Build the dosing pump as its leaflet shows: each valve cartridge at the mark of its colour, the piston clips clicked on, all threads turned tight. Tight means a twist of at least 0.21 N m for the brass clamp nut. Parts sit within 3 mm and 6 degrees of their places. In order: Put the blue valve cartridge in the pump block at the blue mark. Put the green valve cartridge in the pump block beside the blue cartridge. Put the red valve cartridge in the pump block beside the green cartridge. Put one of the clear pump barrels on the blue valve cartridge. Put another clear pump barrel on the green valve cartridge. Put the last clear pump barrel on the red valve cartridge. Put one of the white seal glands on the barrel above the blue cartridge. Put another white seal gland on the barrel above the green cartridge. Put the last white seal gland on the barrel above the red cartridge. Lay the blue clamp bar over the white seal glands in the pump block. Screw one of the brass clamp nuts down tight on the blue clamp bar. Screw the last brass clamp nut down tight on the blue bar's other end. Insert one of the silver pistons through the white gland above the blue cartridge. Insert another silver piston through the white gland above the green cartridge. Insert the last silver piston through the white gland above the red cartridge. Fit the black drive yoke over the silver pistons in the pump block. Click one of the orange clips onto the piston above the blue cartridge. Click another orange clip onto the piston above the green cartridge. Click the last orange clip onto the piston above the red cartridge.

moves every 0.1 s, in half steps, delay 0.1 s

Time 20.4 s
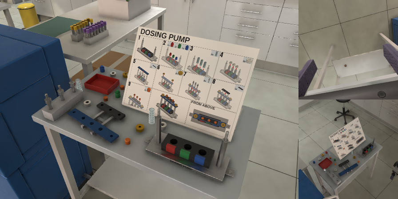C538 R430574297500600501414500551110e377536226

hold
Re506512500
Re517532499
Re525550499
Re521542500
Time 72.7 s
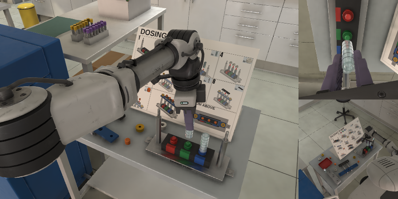C538 R526614369516599495524501597019e458553303

R500524500e502508501
R500520500e499504497
R500516500e499504497
R500516500e502508501
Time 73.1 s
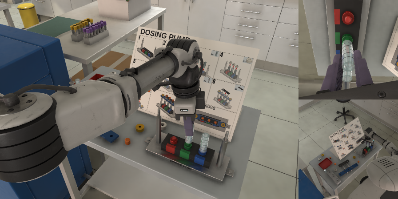C538 R526619369516599495524501597019e459555303

R500512500e499504497
R500510500
hold
hold
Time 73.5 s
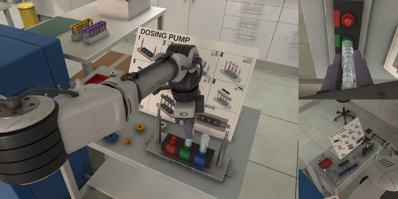C538 R526622369516599495524501597019e459556303

R500500500
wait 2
R500502500
R500502500502500501510
R500502500
R500502500
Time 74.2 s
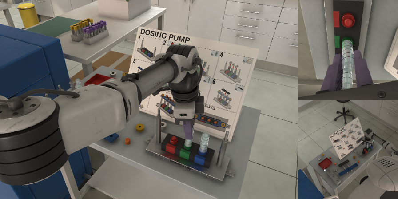C538 R526623369516599496524500597019e459556302

hold
hold
hold
hold
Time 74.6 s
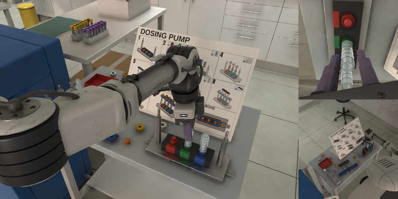C538 R526623369516599496524500597029e459557303

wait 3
R500484500
R500468500498500499507
R497448501498498499500
R489438509500494500500
R466436527501488503500e494466500
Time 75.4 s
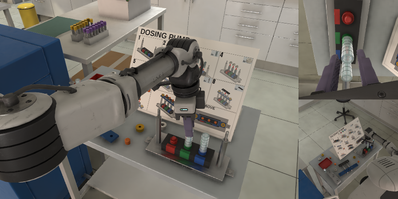C538 R526615369517599495523501597036e458553302

R446442546501484503500e494462505
R429456562501478504500e497468510
R421472568501476504500e500478513
R416484570501476504500
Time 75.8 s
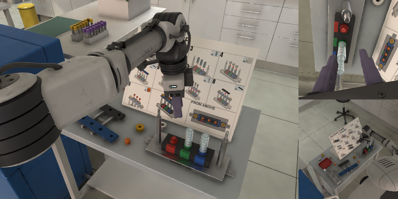C538 R516605378515599498512500599036e457547303

R416492570500476506500
R415500572500472506500e512498529
R416506575500472506500e515500534
R416510575499472504500e517500541
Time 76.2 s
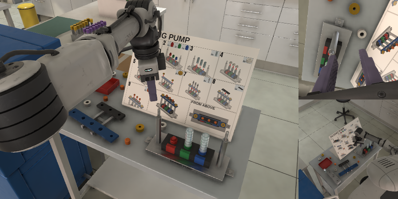C538 R498603392512599500494500600036e459545307

R417512573499472504500e519504548
R417516573500472506500e518506550
R417520573500472506500e519510554
R419522571498472506500e519510562
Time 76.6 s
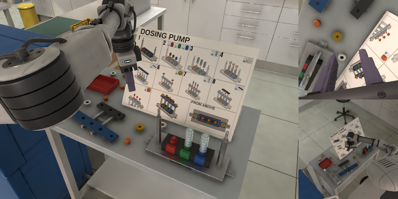C538 R481606407509600502474501597036e462546317

R419522571499470504500e517512566
R419524571499472504500e516512572
R419526571498472506500e514514577
R419526571498474506500e510516583
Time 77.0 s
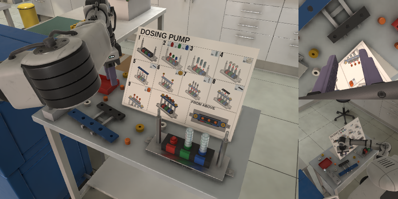C538 R464610422506600502455501589036e466548330

R421526572499474504500e505516585
R419526571499474504500e500514588
R419526571497476503500
R420524570497478503500
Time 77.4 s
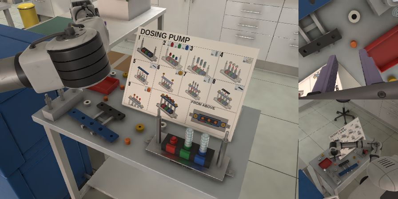C538 R447616436502600501439501579036e467551348

R425524567499480502500
R434520559e485514575
R443516549500494500500e484508564
R457512539e484502552
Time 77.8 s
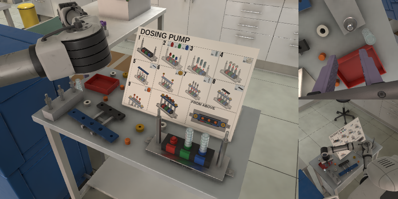C538 R432621450501600500429501570036e465555366

R468512528
R483506516
hold
hold
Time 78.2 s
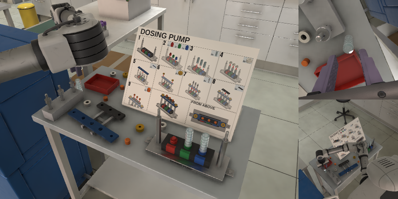C538 R425623456501600499428501570036e462556375

hold
R501518498501500503500
R499534496
R497546495
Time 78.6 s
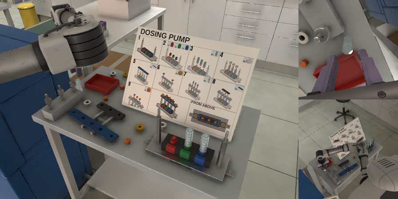C538 R425626456500600500428500570036e462558374

R497546497
R498540499e503518499
R498532499502498501475e499508502
R500520500e499504502
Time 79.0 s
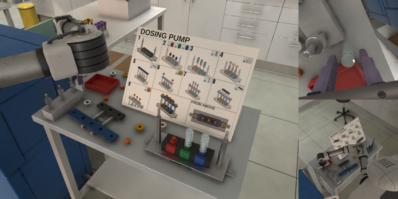C538 R424634456500600500428500570036e463562375

R500510500500500500500e499504502
Re499500502
hold
hold
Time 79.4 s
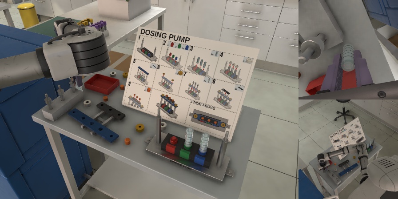C538 R424636456500600500428499569019e462562375

hold
R501486498500500500492
R506470495
R524458489
R547456477498500499500
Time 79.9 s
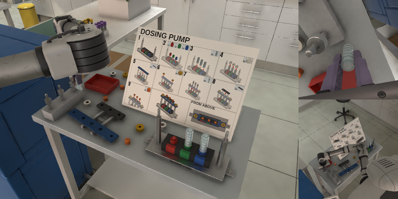C538 R426631455500600500428499569019e463560373

R567458460
R577458446e517474424
R579460432e516472409
R578462424e512480407
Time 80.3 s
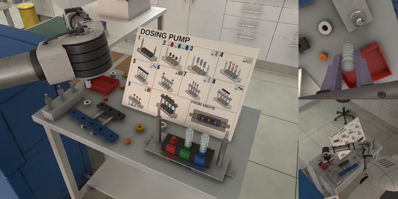C538 R439623446500600500428500569019e466556363

R575468419e508482400
R572470415
R569472412
R568472410
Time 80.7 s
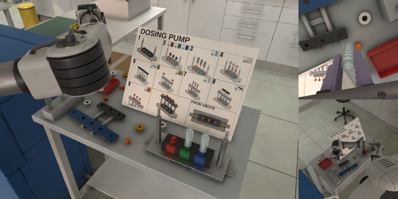C538 R454616429500600500428500569019e467552342

R564474407e484486401
R563476404e479488404
R561478404e475492404
R561480404e471496410
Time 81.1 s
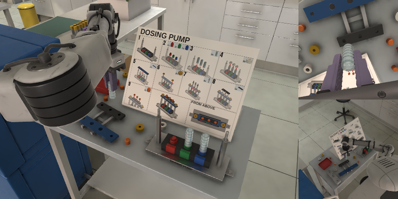C538 R469610407500600500428500569019e463550317

R561480404e469498417
R564480407e468496427
R568482408e468500434
R573482412e471500445
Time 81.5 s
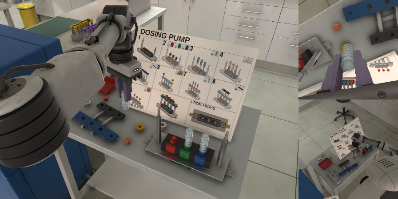C538 R481607390500600500428500569019e458550304

R581484420e478500462
R590486432e489500482
R598496453e505506506
R602506475e519514527
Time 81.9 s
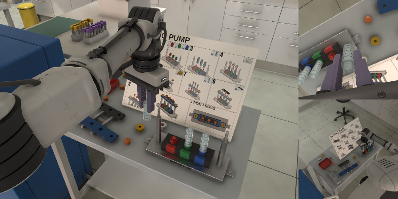C538 R501604374500600500428500569019e454551296

R589522496500500500500e529520542
R570536509e528520544
R540542512
R516540509
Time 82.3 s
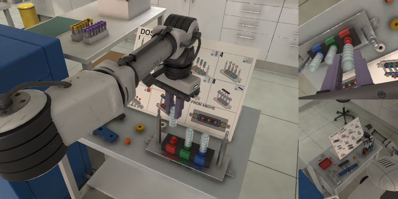C538 R516610374499600500428499569019e459555304

R505524506
R501510503
hold
hold
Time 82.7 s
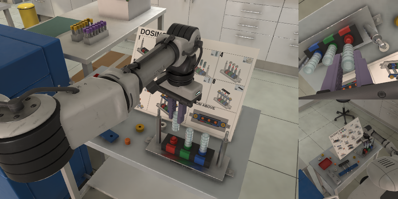C538 R516613375500600500428500569019e459557304

hold
R497510501
R496520501
R496528499
R498528499
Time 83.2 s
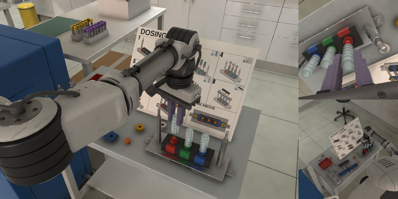C538 R516616375500600500428500569019e459559304

R498526499
R498520499
R500516500
R500514500
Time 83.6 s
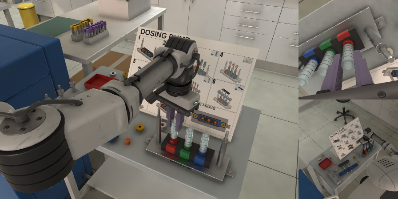C538 R516620374500600500428500569019e460561303

R500512500
R500510500e501498503
R500506500
hold
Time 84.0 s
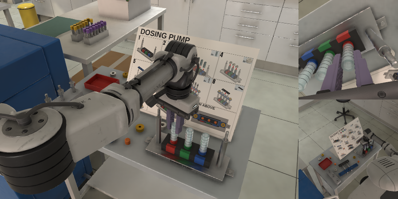C538 R516623374500600500428500569019e460562303

hold
R500502500
R500502500500500500510
R500502500
R500502500
hold
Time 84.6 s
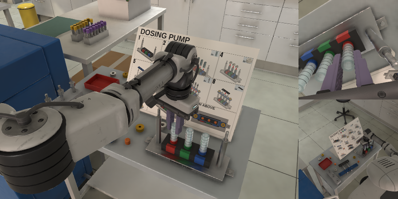C538 R516623374500600500428500569029e460562303

hold
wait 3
R500486500498500499500
R499470502498500499515
R498456514500498500500
